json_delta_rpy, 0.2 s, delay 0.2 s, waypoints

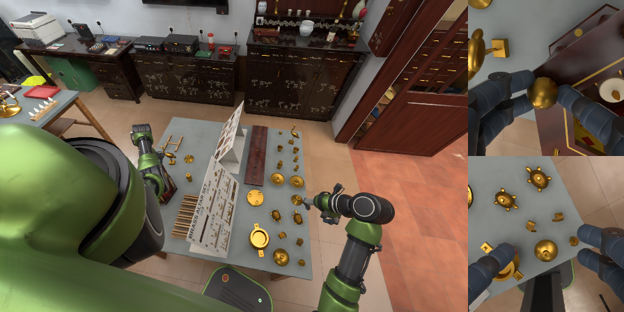R 463 -127 1146, 17 -2 -99, -9 -100 0, 53, tips 0 -36 145, 12 35 146, -12 34 146. L 410 685 981, 20 6 -98, -91 -35 -21, 17, tips 0 17 146, 12 -18 146, -12 -16 146. Base. Head 28 53. Camera 99 37 1820, 53 28 -80, 47 -88 0

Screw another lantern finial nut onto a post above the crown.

{"right": {"position": {"x": 0.4, "y": 0.2, "z": -0.1}, "index": {"index_x": 0.0, "index_y": 0.3, "index_z": 0.0}, "middle": {"middle_x": 0.0, "middle_y": 0.3, "middle_z": 0.0}}, "left": {"position": {"x": 2.8, "y": 4.2, "z": 0.5}, "rotation": {"roll": 0.7, "pitch": 0.3, "yaw": -58.6}, "grip": 0.02, "thumb": {"thumb_x": 0.0, "thumb_y": -9.0, "thumb_z": -3.2}, "index": {"index_x": 0.0, "index_y": 6.4, "index_z": -2.1}, "middle": {"middle_x": 0.0, "middle_y": 6.1, "middle_z": -2.1}}, "base": {"forward": -0.2, "left": -0.3, "turn_left": 0.0}}
